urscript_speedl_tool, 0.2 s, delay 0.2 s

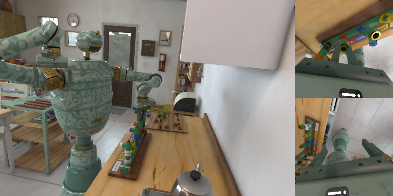R -382 176 759, 0 100 0, -90 0 -43, 110. L -6 440 1089, 0 100 0, -75 0 -66, 22. Base. Camera 619, 2 26 97, 100 -8 0

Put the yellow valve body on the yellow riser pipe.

speedl(in_tool([0.000, 0.000, 0.000, 0.00, 0.00, 0.00]), a=5) # right
rq_move(0) # right
speedl(in_tool([-0.002, 0.000, 0.000, 0.00, 0.00, 0.00]), a=5) # left
rq_move(163) # left
set_base([0.000, 0.000, 0.00])
